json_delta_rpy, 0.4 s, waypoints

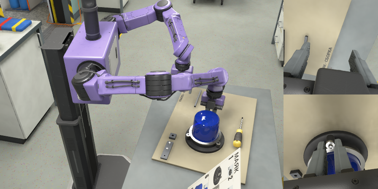R 570 -133 914, -5 -17 -98, 95 -31 0, 18. L 440 1 979, 0 0 -100, -98 17 0, 78. Base. Camera 388 -1187 1864, -9 79 -61, 100 9 -3

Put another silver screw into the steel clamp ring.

{"right": {"position": {"x": -12.2, "y": -7.9, "z": 92.8}, "rotation": {"roll": 0.0, "pitch": 0.0, "yaw": 2.3}}, "left": {"position": {"x": -0.1, "y": 0.0, "z": 0.1}}}
